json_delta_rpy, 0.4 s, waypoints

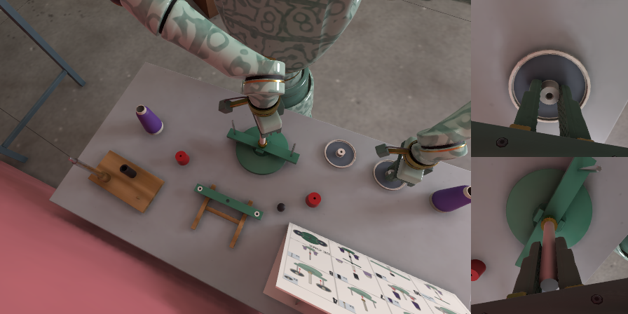R 401 87 136, -1 1 -100, -75 -66 0, 15. L 337 454 18, 0 -1 -100, -100 1 0, 20. Base. Camera 701 192 748, -31 -22 -93, -41 91 -8

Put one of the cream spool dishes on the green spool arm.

{"right": {"position": {"x": 0.6, "y": -0.8, "z": -0.5}, "rotation": {"roll": 0.5, "pitch": 0.6, "yaw": 3.8}, "grip": 0.28}, "left": {"position": {"x": 0.4, "y": -0.1, "z": -0.1}, "grip": 0.10}, "base": {"forward": 0.1, "left": -0.1, "turn_left": 0.0}}
